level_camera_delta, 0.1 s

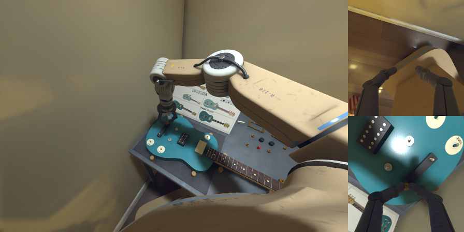R -34 508 401, 1 100 0, -99 1 -16, 5, tips 0 -9 143, 0 13 145. L -320 914 -162, 0 100 0, 22 0 98, 40, tips 0 28 146, 0 -28 147. Base. Head -20 49. Camera 1344, 0 75 66, 100 0 0

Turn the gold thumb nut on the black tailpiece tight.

R498504504501554501495t500513494i500476488 L500500500500500500501t500500500i500500500 B500500500
